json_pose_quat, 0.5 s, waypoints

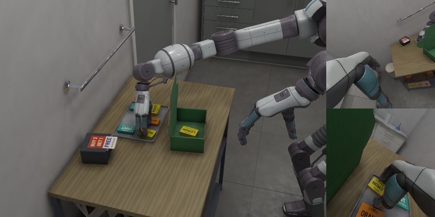R 927 72 42, -8 0 -100, 28 96 -2, 57, tips 22 19 153, 30 97 155, 6 97 155. L 557 611 426, 0 0 -100, -100 0 0, 119, tips 21 14 152, 30 -130 154, 6 -130 154. Base. Camera 862 1434 1128, -1 -81 -59, -100 3 -2
{"right": {"position": [0.927, 0.072, 0.042], "rotation": [0.037, -0.143, -0.989, 0.005], "gripper": 0.057, "thumb": [0.022, 0.019, 0.153], "index": [0.030, 0.097, 0.155], "middle": [0.006, 0.097, 0.155]}, "left": {"position": [0.557, 0.611, 0.426], "rotation": [0.001, 0.707, -0.707, 0.000], "gripper": 0.119, "thumb": [0.021, 0.014, 0.152], "index": [0.030, -0.130, 0.154], "middle": [0.006, -0.130, 0.154]}, "base": [0.000, 0.000, 0.000]}

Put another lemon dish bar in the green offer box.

{"right": {"position": [0.927, 0.076, 0.034], "rotation": [0.041, -0.165, -0.985, 0.005], "gripper": 0.058}, "left": {"position": [0.556, 0.611, 0.426]}}
